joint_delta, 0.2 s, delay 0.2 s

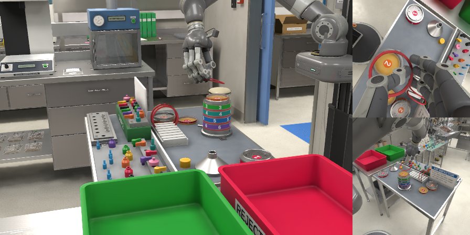R joints 49 52 68 98 -46 70 -29, 608 80 240, -5 41 -91, 85 50 18, 0, tips 0 -12 175, 30 5 176, 0 12 179, -30 5 176. Torso joints 885. Base. Camera 962 1497 539, -17 -94 -30, -98 18 -1

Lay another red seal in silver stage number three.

R514598500465507583365499t500505497i500501500m500490496r500499500 B500500500
